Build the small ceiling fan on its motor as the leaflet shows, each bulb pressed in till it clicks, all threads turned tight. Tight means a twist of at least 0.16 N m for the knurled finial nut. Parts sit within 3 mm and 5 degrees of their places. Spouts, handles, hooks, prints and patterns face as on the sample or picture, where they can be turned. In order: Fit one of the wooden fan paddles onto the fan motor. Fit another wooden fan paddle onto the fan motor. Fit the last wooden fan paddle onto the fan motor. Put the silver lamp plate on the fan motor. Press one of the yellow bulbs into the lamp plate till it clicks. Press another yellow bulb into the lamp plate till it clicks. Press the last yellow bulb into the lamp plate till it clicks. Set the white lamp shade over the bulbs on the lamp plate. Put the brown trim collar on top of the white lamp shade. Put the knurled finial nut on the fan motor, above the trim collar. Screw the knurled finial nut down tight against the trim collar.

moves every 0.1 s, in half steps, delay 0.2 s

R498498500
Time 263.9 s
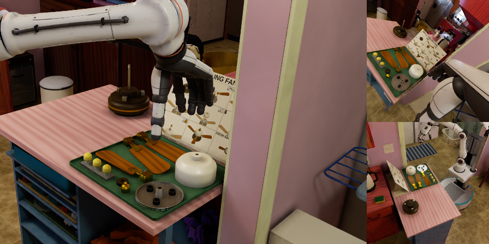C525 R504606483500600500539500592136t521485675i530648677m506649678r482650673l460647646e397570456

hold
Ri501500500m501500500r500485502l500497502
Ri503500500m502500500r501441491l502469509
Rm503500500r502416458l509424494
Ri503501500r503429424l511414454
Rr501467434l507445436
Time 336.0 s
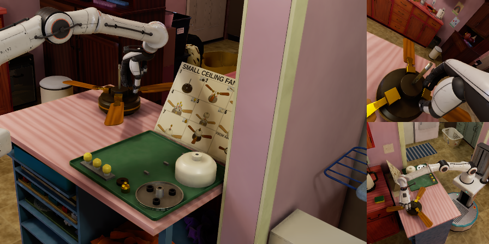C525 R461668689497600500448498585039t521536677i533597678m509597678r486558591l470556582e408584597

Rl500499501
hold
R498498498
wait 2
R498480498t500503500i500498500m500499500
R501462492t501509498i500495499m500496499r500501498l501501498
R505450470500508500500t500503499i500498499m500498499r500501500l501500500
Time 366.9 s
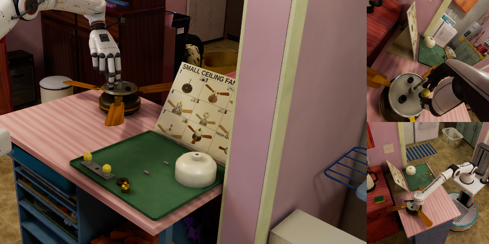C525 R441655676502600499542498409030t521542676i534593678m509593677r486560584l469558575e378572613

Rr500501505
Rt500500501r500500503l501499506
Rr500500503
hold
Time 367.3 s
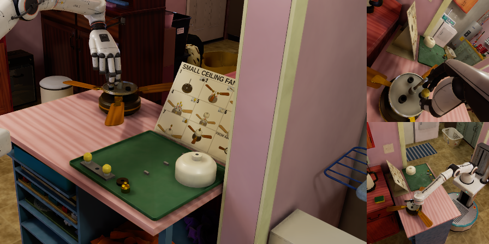C525 R441655676502600499542498409030t521541676i534592678m509592678r486559591l469556582e378572613

Rr500499502
Rr500499501
hold
R500498496
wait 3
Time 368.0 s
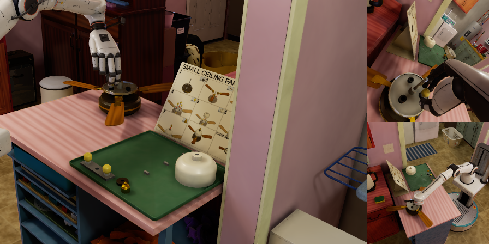C525 R441655676502600499542498409029t521541677i534592678m509592678r486557594l470555585e378572613

R498480498t500498500i500502500m500502500
R499464494
R499454470
R498460441
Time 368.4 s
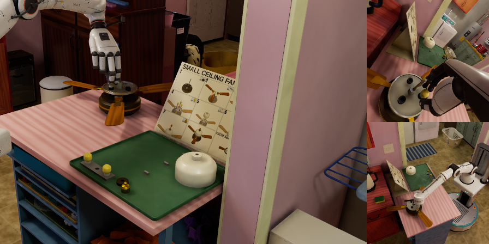C525 R441651676502600499542498409032t521540677i534593678m509593678r486557594l470555585e377570612

R498482419502500500500
R497506407
R496518397
R496518397498498500500
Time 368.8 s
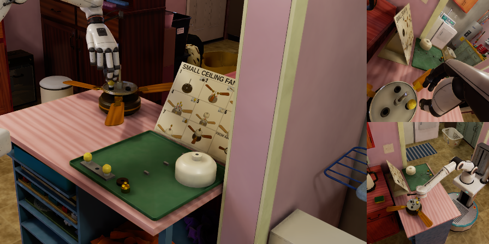C525 R441648660502600500543499410033t521539677i534594678m509594678r486557594l470555585e375553600

R496518395
R496518397
R496518397498500502500
R496520397
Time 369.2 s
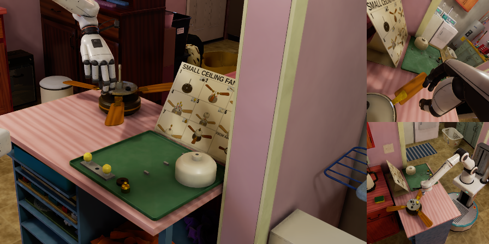C525 R440652638502600501544500410033t521539677i534594678m509594678r486557594l470555585e371541586

R499520393498500500500
R498518397498500500500
R496518397
R496518395498498500500
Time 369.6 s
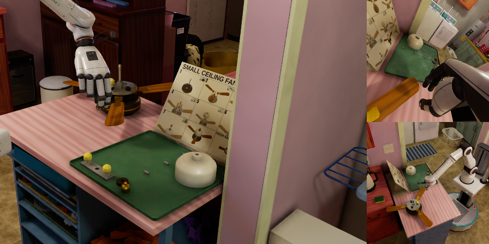C525 R440657615501600501544500410033t521539677i534594678m509594678r486557594l470555585e368533574

R496518395
R496518397
R496520397498500500500
R498520399
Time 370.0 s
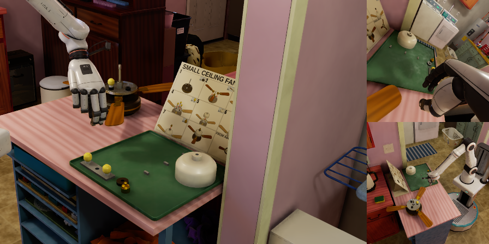C525 R439661592501600501545501411033t521539677i534594678m509594678r486557594l470555585e365528563

R499516405
R499516411
R499512432
R498506458498498500500
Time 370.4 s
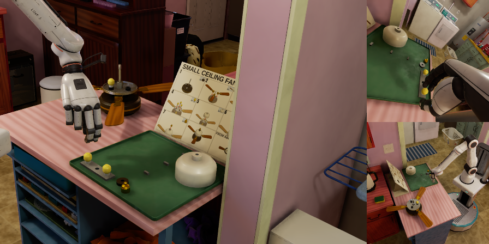C525 R438666571500600502546501411033t521539677i534594678m509594678r486557594l470555585e361526554

R500502478
hold
hold
hold
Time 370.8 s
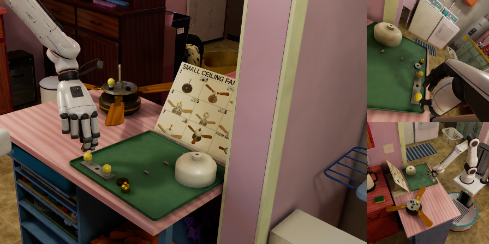C525 R438667565500600501547501412033t521539677i534594678m509594678r486557594l470555585e360525552

hold
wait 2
R500500502
hold
hold
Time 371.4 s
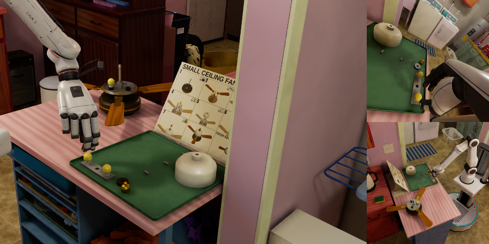C525 R438667565500600501547501412033t521539677i534594678m509594678r486557594l470555585e361526552

hold
R500514500
R502528502
R502540504
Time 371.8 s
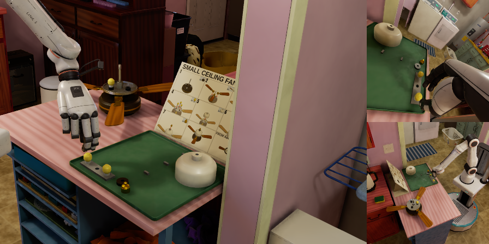C525 R438668565500600501547501412033t521539677i534594678m509594678r486557594l470555585e362526553

R502542504
R500536500
R500524500500502498500
R498512500
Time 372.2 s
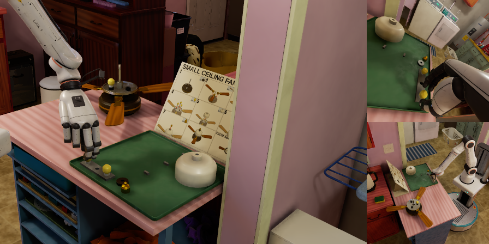C525 R438677566500600501547501412033t521539677i534594678m509594678r486557594l470555585e369528558

hold
hold
Rt501505500i500497500m500496500
Rt501510500i500491500m500491500
Rt501503500i500497500m500499500
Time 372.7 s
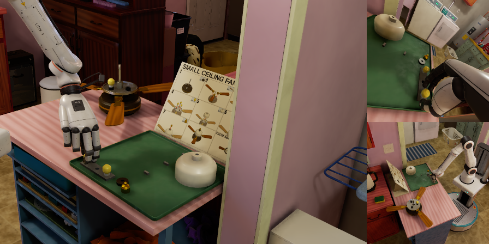C525 R438679566501600501546500411033t521539677i534594678m509594678r486557594l470555585e370529559

Rt501512497i499494498m500495498r500500498l500500498
Rt502525492i498488496m499488495r500500496l501500496
Rt504538485i497481494m499480492r500500496
Rt504537484i497480493m499481492r500500496l501501496
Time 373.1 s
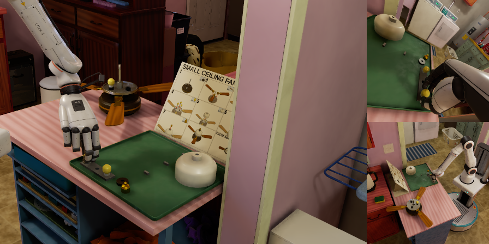C525 R438679566501600501546500411018t522549676i533588677m509588677r486557593l470555584e370529559

Rt503530488i497484495m499485494r500500496l501501496
Rt502525491i498487496m499488495r500500496
Rr500501496l500501497
Ri498486495r500501496l500501497
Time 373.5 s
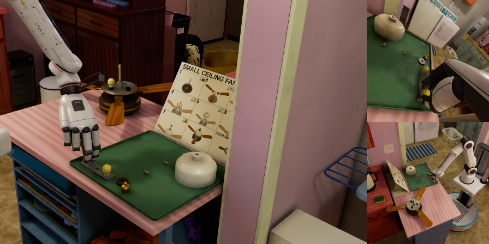C525 R438679566501600501546500411014t522551676i533586678m508586677r486557587l471556578e370529559

R500496498
R500484498t502524491m500488495r499501496l500501497
R500468500
R500450504500498500500
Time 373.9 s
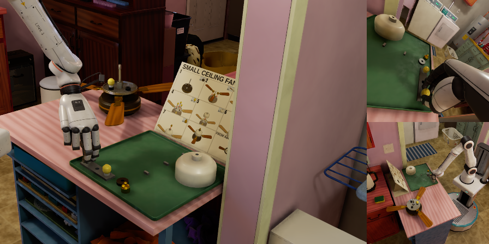C525 R438678566501600501546500411014t522551676i534586678m508586677r487558583l470557575e369529558

R499440508500496500500r500502498l500501499
R501448512500496500500t502526490i497486495m500487494
R501466514500496500500t503530488i497484494m500485493r500502499l500501499
R501482510500496502500t503533486i497482493m499483492r499502499
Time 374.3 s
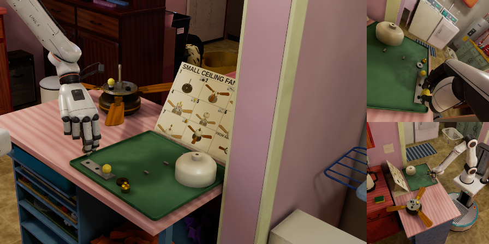C525 R438668567501600501547500412014t522551676i534586678m508586677r486558581l469558573e362526554

Rt502527490i497485495m499486494
R502500498500500500500t502524491i497487496m499488495
R500500498
Ri498486495
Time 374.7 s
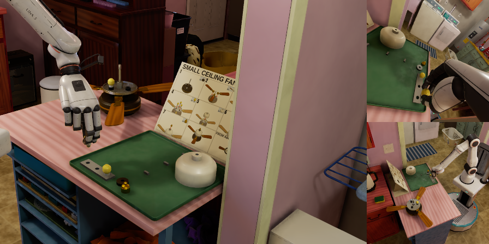C525 R439664569500600501549500413014t522551676i533586678m508586677r485561579l469559572e359525552

hold
hold
R502496518500494500500
R506492539500486500500
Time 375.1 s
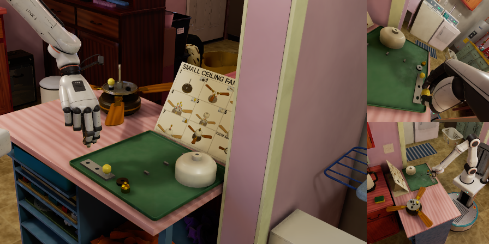C525 R439664569501600501549500413014t522551676i534586678m508586677r485561579l469559572e359525552

R510486563498476500500
R514484584500470500500
R516482598500464500500
R518480600500462500500t502528489i497484494m500486494
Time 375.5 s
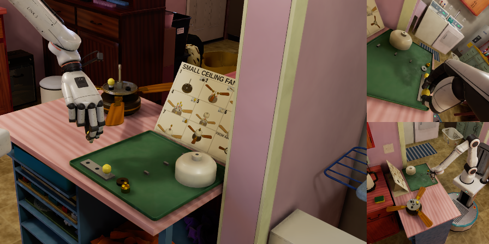C525 R440662579501600500561499420014t522551676i534586678m508586677r485561579l469559572e360526555

R518480602500462498500t503532487i497482494m500484493
R516480600502464498500t503535485i497481493m500483492
R516480600502464500500
R516478600502462500500
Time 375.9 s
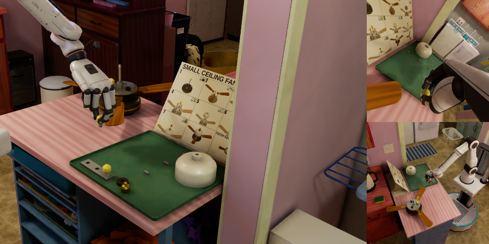C525 R444658602501600498580498440014t522551676i534586678m509586677r485561579l469559572e361527560

R518478602502462498500
R518478602502462498500t503534486
R516480600502462500500
R516480598504464500500t503532486i496482493m499484492
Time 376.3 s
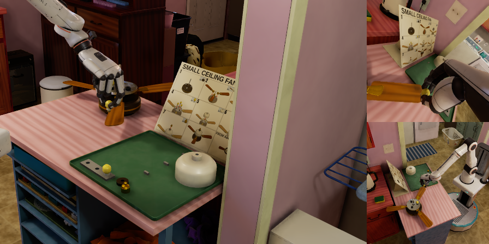C525 R448653624502600498594497465014t522551676i534586678m509586677r485561579l469559572e363529567

R518478600504462498500
R518476602504462498500
R518478602504462498500
R518478600502462498500t503534486m499483492
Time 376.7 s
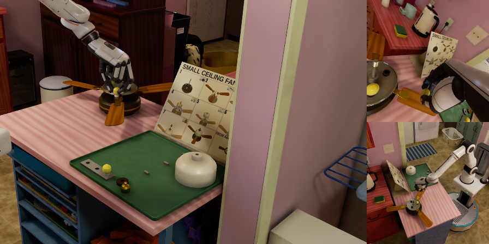C525 R452649647502600498600498493014t522551676i534586678m509586677r485561579l469559572e366532573

R517478594502464498500
R513480586504468498500
R512484563504476498500
R508488539504484498500
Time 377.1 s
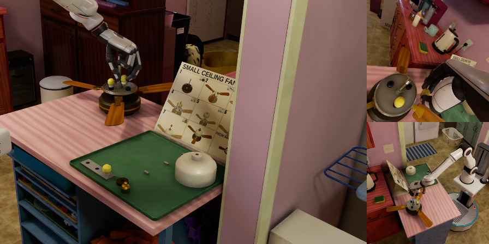C525 R456645669503600499598497520014t522551676i534586678m509586677r485561579l469559572e371537581

R504492519
hold
Rt503531487m499485493
Rt502524491i498486495m499488495r500501499
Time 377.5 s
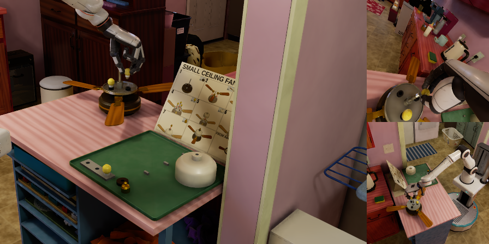C525 R457643677504600500595497530014t522551676i534586678m509586677r485561579l469559572e372539583

Rt502523492i498487495
hold
R500498496
hold
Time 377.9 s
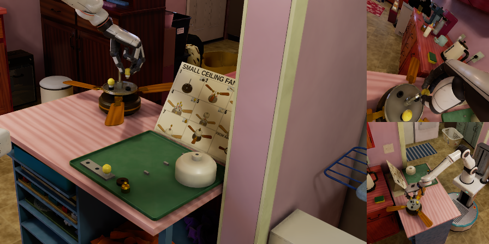C525 R457643677504600501595496530014t522550676i534586677m509586677r486561579l469559572e372538582

Rt502525491
hold
hold
R500516498
R502534498
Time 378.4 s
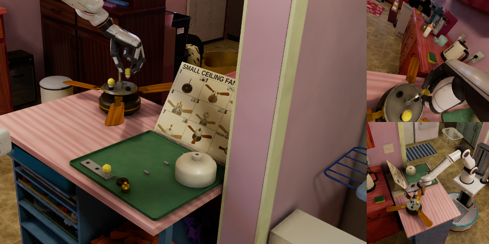C525 R457643676504600501595496530014t522550676i534585677m509586677r486562579l469559572e372538582

R500542498500498502500t503527490i497486495m499487494
R498536498t503525491i497487496m499488495
R498528498
R500520498
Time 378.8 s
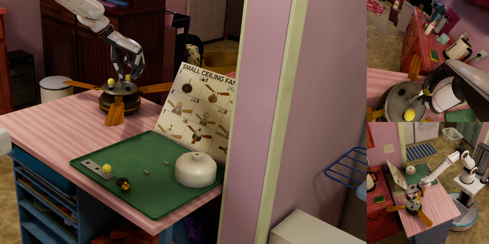C525 R458652676503600500595497531014t522550676i534586677m509585677r486562579l469559572e374541585

R500510498
hold
Rt503529489i497484494m500487494
Rt503533487i497482493m500485493
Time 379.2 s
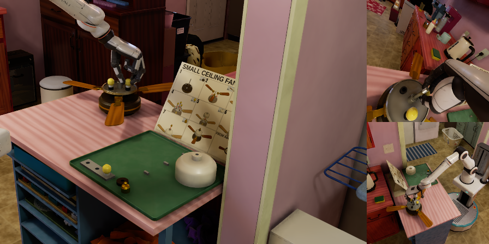C525 R458654676503600501595497531014t522550676i533586678m508585677r486562579l469559572e374541585

R498504498t504536485i497480493m499483492
R498512498m499483492
R498522498
R498532498
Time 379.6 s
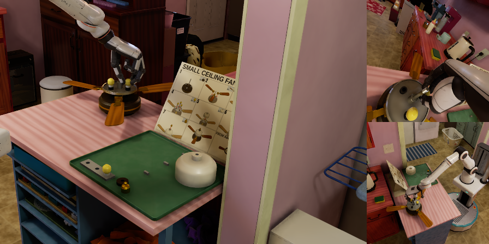C525 R458655676503600501595497531013t522550676i534585677m508585677r486562579l469559572e374541586

R498538496t505537484i496483493
R498538496
R498536498
R498524498
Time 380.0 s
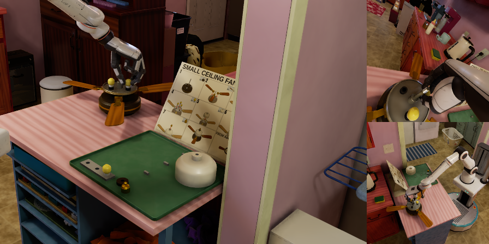C525 R458655677504600502595496531013t521550675i534585677m508585677r486562579l469559572e375542586

R498510496
R498496498
R498486498
R498484498
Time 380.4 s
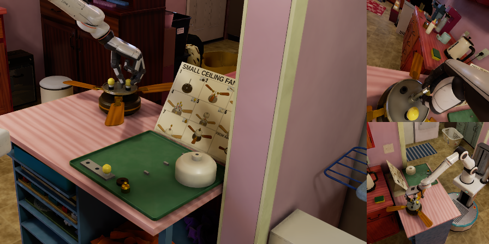C525 R458655677503600501595497531013t521550675i533585677m508585677r486562579l469559572e375542586

Rt504533487i498484495m500485494
Rt503527490i498487496m500488495
Rt502526491i498488496
Rt502525491m499488495
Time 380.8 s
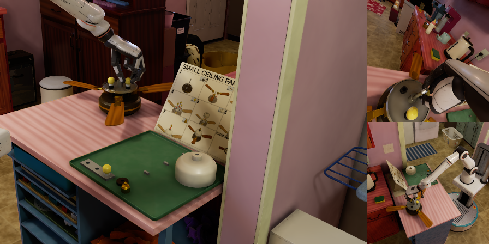C525 R458653676503600501595497531014t522550676i534586678m509586677r486562579l469559572e374541585

Rt502525491
Rt502524491m500489495
R498496498
hold
